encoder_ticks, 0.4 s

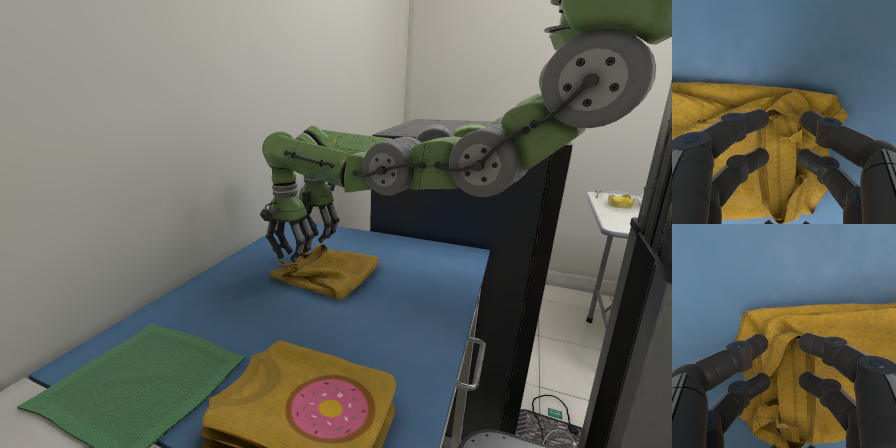R joints -12 40 32 25 139 122 -25, 669 -79 76, -4 1 -100, -100 9 4, 24, tips 19 -20 147, 18 20 147, -18 20 147, -18 -20 146. L joints -14 47 22 28 138 122 -33, 675 57 77, -5 1 -100, 99 -9 -5, 24, tips 18 20 147, 18 -20 147, -18 -20 146, -18 20 147. Torso joints 696. Base. Camera 182 823 488, 40 -85 -35, -90 -43 -1
1916,2505,2410,2337,3625,3433,1763,24,19,-20,147,18,20,147,-18,20,147,-18,-20,146,1892,2586,2294,2362,3621,3432,1668,24,18,20,147,18,-20,147,-18,-20,146,-18,20,147,696,0,0,2048

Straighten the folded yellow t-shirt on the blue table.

1916,2507,2403,2342,3625,3433,1763,24,19,-20,147,18,20,147,-18,20,147,-18,-20,146,1892,2588,2296,2361,3624,3427,1672,25,18,20,147,18,-20,147,-18,-21,146,-18,20,147,698,0,0,2048
